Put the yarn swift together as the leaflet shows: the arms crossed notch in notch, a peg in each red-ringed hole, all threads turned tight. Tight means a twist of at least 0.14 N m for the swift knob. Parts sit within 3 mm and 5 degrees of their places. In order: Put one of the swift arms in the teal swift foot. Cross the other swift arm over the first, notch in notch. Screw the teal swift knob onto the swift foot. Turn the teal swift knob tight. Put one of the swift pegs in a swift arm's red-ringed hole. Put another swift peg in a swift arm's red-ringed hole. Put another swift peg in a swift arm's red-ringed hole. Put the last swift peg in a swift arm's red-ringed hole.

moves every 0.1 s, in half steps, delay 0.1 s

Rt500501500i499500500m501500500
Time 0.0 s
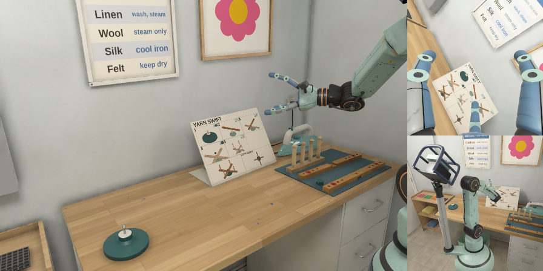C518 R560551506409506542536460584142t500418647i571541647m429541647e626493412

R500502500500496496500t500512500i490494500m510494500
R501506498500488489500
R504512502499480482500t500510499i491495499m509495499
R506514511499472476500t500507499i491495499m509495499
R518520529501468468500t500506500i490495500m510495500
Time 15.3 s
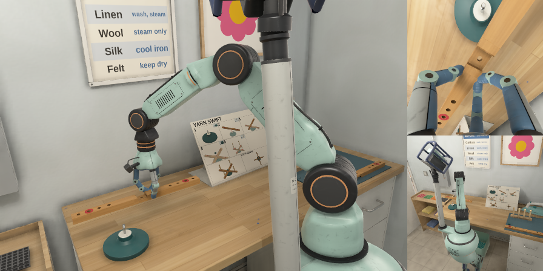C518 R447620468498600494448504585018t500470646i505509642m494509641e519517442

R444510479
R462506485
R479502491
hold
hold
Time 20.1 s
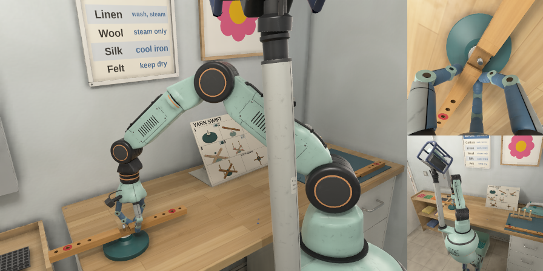C518 R438638452497600494448504585027t500465646i509512642m491511642e508526438

Rt500498500m484505503
Rt500505501i509502502m491502502
Rt500506500i504501501m495501501
hold
Rt500502500i502500500
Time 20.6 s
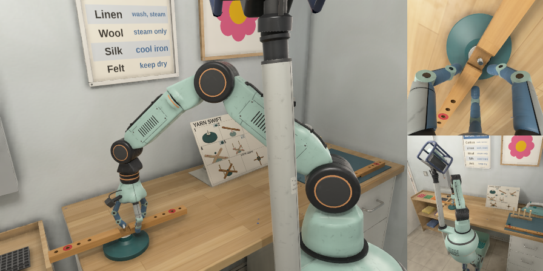C518 R438638452497600494448504585051t500465646i528517646m472517646e508526438

Rm499500500
R500498500t500496500i504502500m495502500
R500480500t500496500i504502500
R504456502
R517434510502500502500
R536422520503500508500
R560416534508500519500
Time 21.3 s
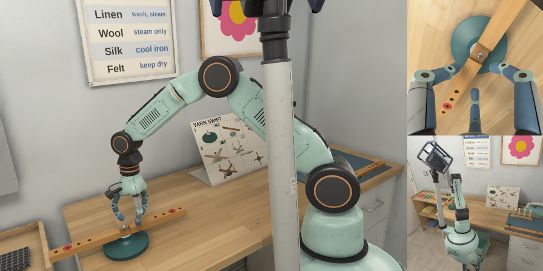C518 R439630453497600494447503585060t500462646i533519646m467519646e513521437

R581416544512500530500
R591416547520502537500
R593420550523502541500
R595422550529502542500
R596426552532504538500
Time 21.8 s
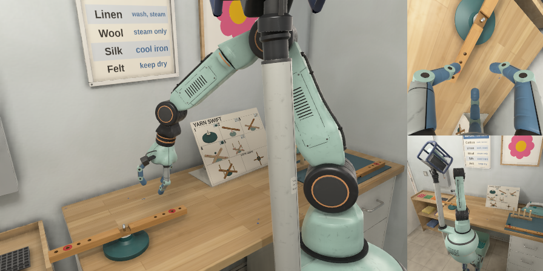C518 R459607464468594508451476584060t500462646i533519646m467519646e546500432

R600434555533504530500
R602442559532506520500
R605450563530508506500
R607458565525508495500
R608468570522508487500
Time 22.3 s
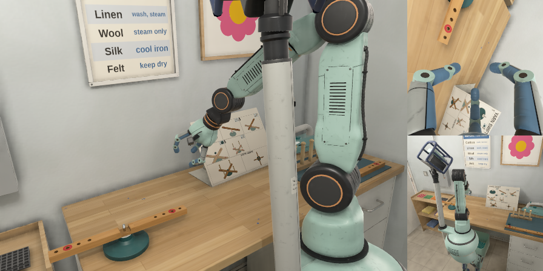C518 R486589480448577536464442573060t500462646i533519646m467519646e578493415

R608478572519510480500
R612486574517512478500
R612494574517512478500
R616498575515510474500
R614500574513510473500
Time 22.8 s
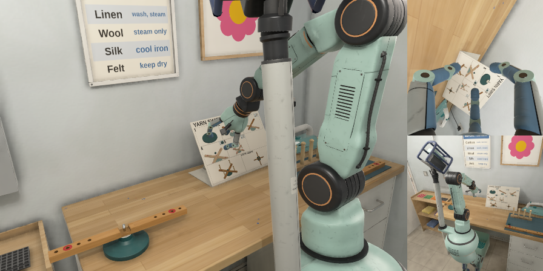C518 R516583498462576553461435565060t500462646i533519646m467519646e582493402

R614502574511512473500
R616502575509512473500
R616500575507512473500
R618502575505512472500
R616502575503510474500
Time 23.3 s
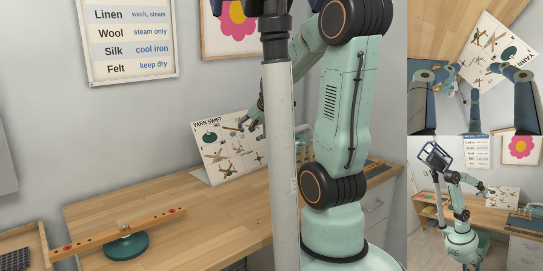C518 R547583517485576563451439562060t500462646i533519646m467519646e573493404

R616502575501510476500
R618504571501510478500
R621508567501510478500
R622514559501508478500
R624520553501508478500
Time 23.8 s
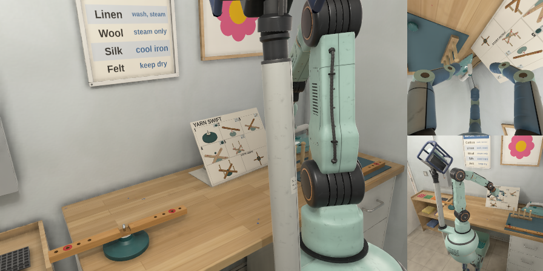C518 R578584536506576565444449566060t500462646i533519646m467519646e569493420

R624526543500508480500
R629532536498508482500
R630538528494508483500
R630542522490508485500
R627546514477506491500
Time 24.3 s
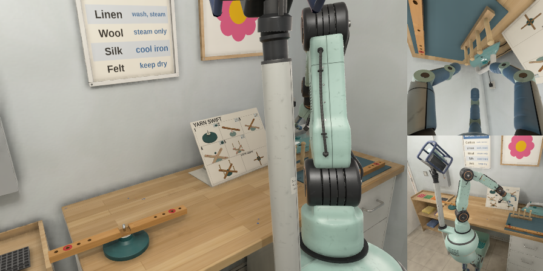C518 R612591546523575562440460570060t500462646i533519646m467519646e574497438

R630550508466506500500
R629554504457504509500
R625554501452504516500
R621554499451502522500
R619558498453502524500
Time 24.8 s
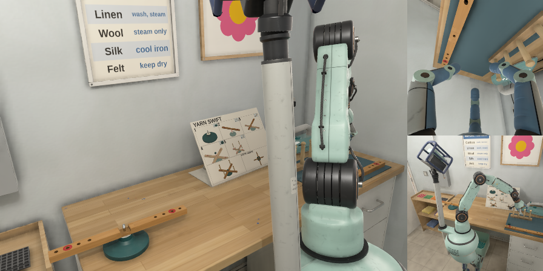C518 R646604547522591534444483581060t500462646i533519646m467519646e591508459

R604572505461502523500
R585586510469500522500
R550586516480500516500
R520580519489500507500
R500562518
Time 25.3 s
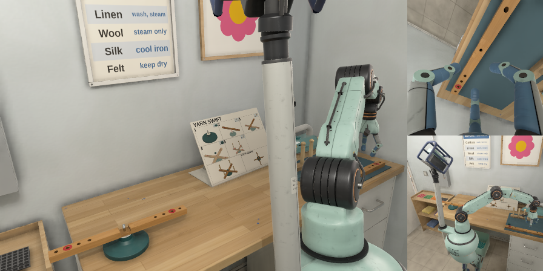C518 R670625547501600501446499584060t500462646i533519646m467519646e618539480

R494544513500500500500
R497520508
hold
hold
hold
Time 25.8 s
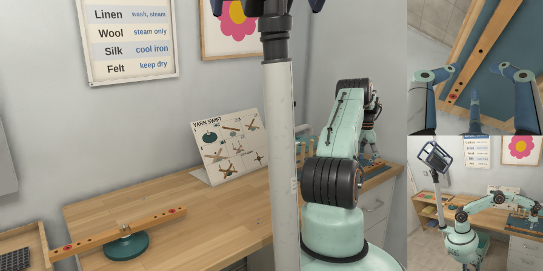C518 R670635550500600499446500584060t500462646i533519646m467519646e620547484

R500520502
R500540502
R500548502
R500544500t500503500i497499500m503499500
R500536500t500508499i490494498m510495498
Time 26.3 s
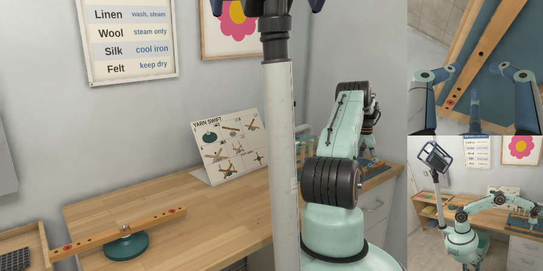C518 R670641550500600500446500584060t500462646i533519646m467519646e621550485

R500530500t500502500i498499500m503499500
R500516502t500510497i487493496m513493496
R500506500t500498500i503502501m497501501
Rt500497501
Rt500497501i500499502m500499502
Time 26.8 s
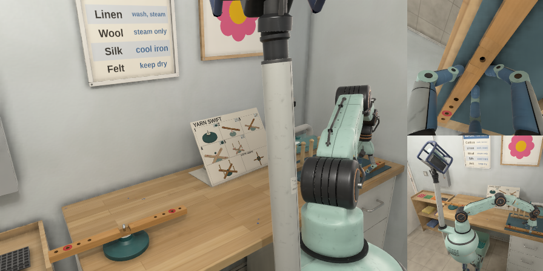C518 R670648551500600500446500584041t500470645i523514645m476514644e622553486

Rt500499501i497498501m503498501
hold
Ri495497500m504498500
Ri495497500m505497500
Ri498499500
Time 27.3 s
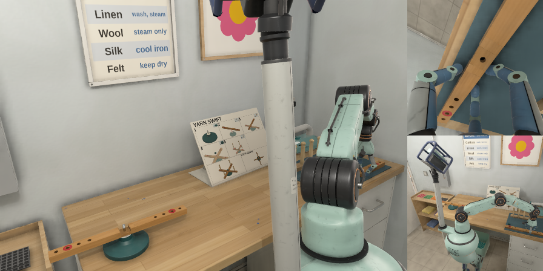C518 R670648551500600500446500584044t500466647i524514647m475514647e622553486

Ri501500500m505497500
Rm505497500
Rm505497500
Rt500506498i492495497m507495496
Rt500519493i476486487m521487486
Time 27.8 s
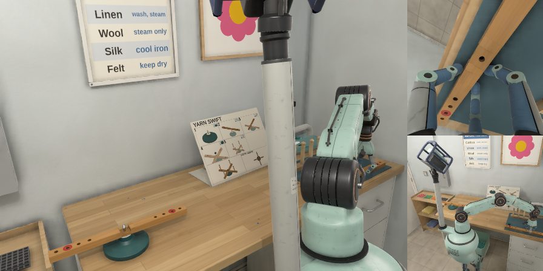C518 R670648551500600500446500584039t500466647i523513647m482512647e622553486

Rt500530486i465480475m532481474
Rt500533484i470481477m529480475
Rt500536481i478482480m523481479
Rt500533484m522481480
Rm522480479
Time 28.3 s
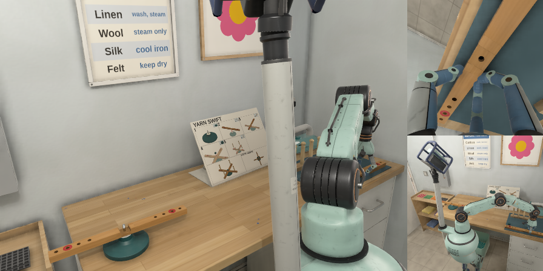C518 R670648550500600500446500584019t500470646i506510641m495509641e622553486

Ri478481479m522479478
R500496500
R500486500498498502500
R500474500496498503500
R500464500491500505500
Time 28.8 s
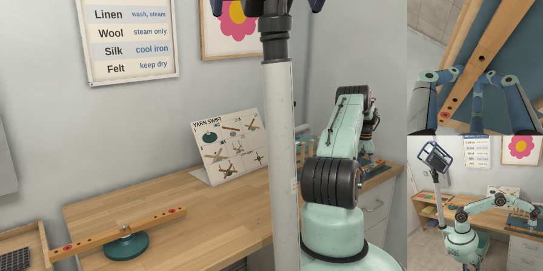C518 R670646550499600499445501584019t500470646i506510641m496510641e622553486

R502456502491500505500
R502460502491500505500
R500470500494500503500
R500484500
R500496500498500502500
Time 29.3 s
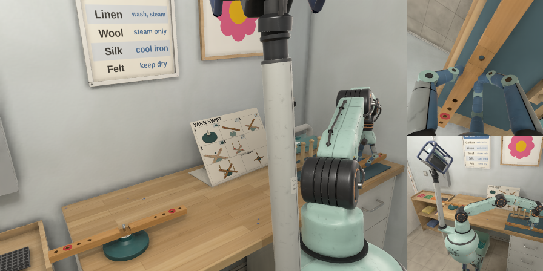C518 R670637551496600492445504584019t500470646i506510641m496510641e623556486

hold
hold
R508486483
R510474467
R491460459
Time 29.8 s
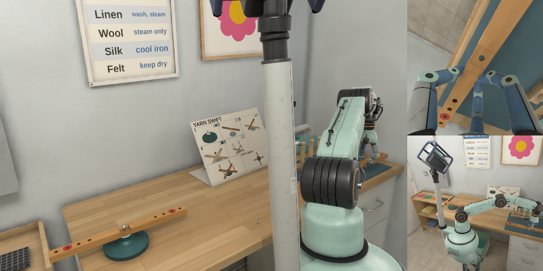C518 R671635548495600492445504584019t500470646i506510641m496510641e623556486

R458454461
R418454478
R387462498
R372466509
R368468508500500500500
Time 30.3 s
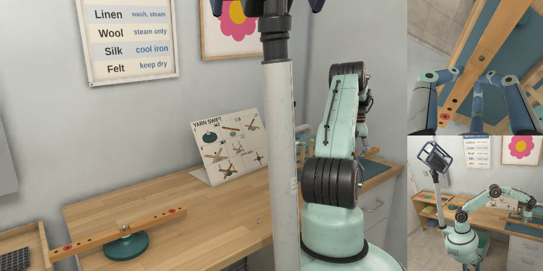C518 R652624543495600492445504584019t500470646i506510641m496510641e612534480

R368468506500500498500
R369468502
R370472494
R373476484
R370478476500500500500
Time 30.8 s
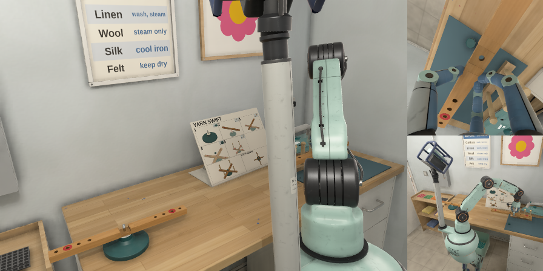C518 R617617543497600493445504584019t500470646i506510641m496510641e591519475

R371482468
R374484460500498500500
R377488453500496500500
R382492445500490500500
R381494437500480500500
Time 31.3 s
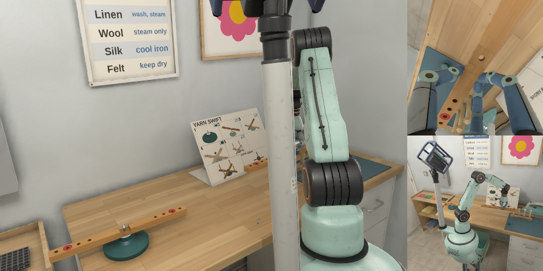C518 R583613533499600494444505583019t500470646i506510641m496510641e575508463

R383496431500474502500
R388498430500472502500
R389500432500468502500
R389500432498466502500
R386498430498464502500
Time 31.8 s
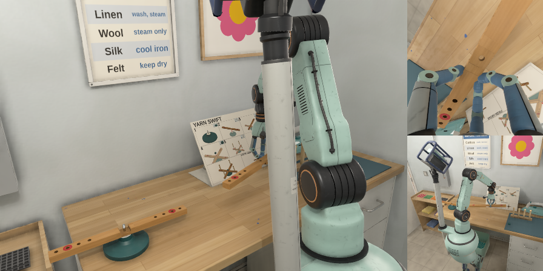C518 R552612514501600495424504565019t500470646i506510641m496510641e564501448

R386498430500464502500
R388500430500462502500
R387500432498460502500
R387502434498460502500
R383504435498460502500
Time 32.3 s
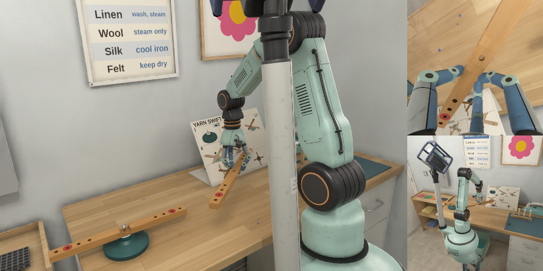C518 R521612495503600496406504535019t500470646i506510641m496510641e558499439

R381504435498460502500
R381506437498460502500
R381508439498460502500
R380510441496460501500
R378512441496460501500
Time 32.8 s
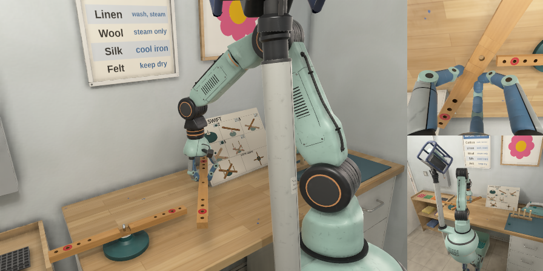C518 R489614478505600497400505498019t500470646i506510641m496510641e546502439

R378514443498462502500
R378514445498464502500
R378516447498466502500
R377518449498470502500
R375520448498472502500
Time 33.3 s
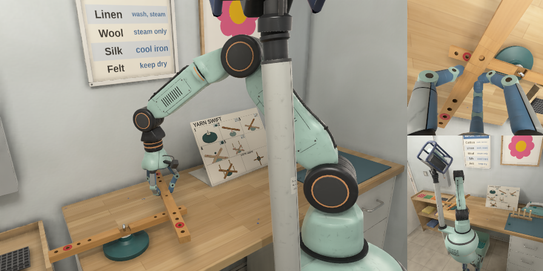C518 R457618463506600497406505465019t500470646i506510641m496510641e526511439

R379520451498476502500
R385522456498480502500
R398520461498488502500
R415518469
R438514478
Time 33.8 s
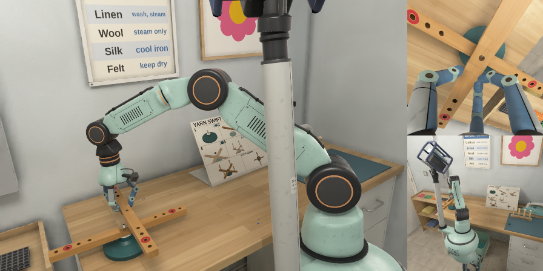C518 R426623451507600497414504450019t500470646i506510641m496510641e504530435

R457510487
R477504493
R494500499500500500500
hold
hold
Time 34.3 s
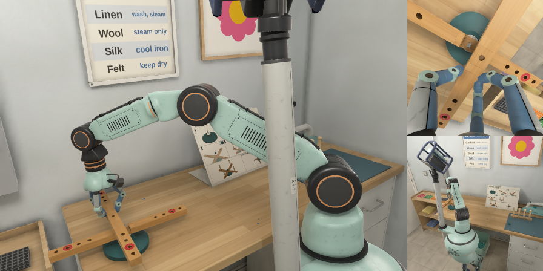C518 R419625448507600497414504450019t500470646i506510641m496510641e497539434

R515506508
R528514516498498500500
R528516516
R521516513
R509516507
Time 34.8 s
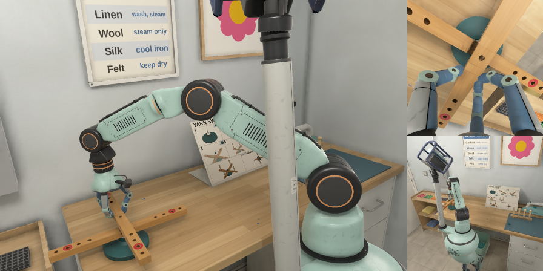C518 R424628451506600496414503449019t500470646i506510641m496510641e499536435

R504516502
R500516500
R500514500
R500510500
R500508500
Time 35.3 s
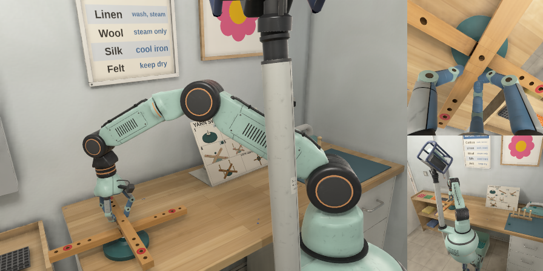C518 R424632452507600496414504449019t500470646i506510641m496510641e499537436

R500508500
R500506500
R502504500
hold
hold
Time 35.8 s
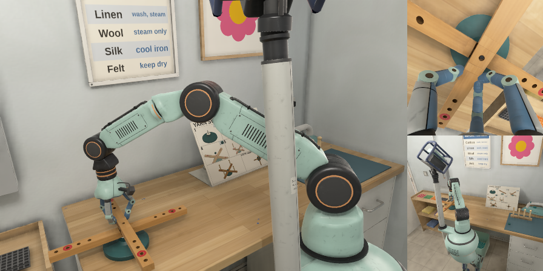C518 R425634452507600496414504449019t500470646i506510641m496510641e499538436

hold
R500508500
R500516500
R500520500
R500518498
R500510500m522480478
